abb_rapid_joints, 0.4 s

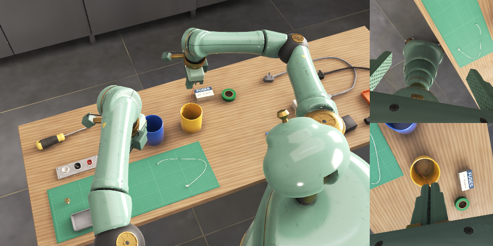R joints 91 67 -77 100 121 -114 33, 487 -395 235, 15 -4 -99, 59 -80 12, 2. L joints 123 8 -94 74 158 -120 108, 467 4 388, 0 0 -100, 0 -100 0, 110. Torso joints 375. Camera 114 426 1267, 25 -53 -81, -91 -41 -1
T_ROB_R: MoveAbsJ [90.6,66.8,-77.1,100.1,120.5,-113.8,33.3], vmax, fine, tool0;
T_ROB_R: g_MoveTo 1.5;
T_ROB_L: MoveAbsJ [123.1,7.7,-94.0,73.9,157.7,-120.4,108.1], vmax, fine, tool0;
T_ROB_L: g_MoveTo 110.0;
Set_torso [375.5];

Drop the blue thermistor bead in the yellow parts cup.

T_ROB_R: MoveAbsJ [87.3,66.4,-77.3,98.7,118.6,-110.6,30.9], vmax, fine, tool0;
T_ROB_R: g_MoveTo 0.0;
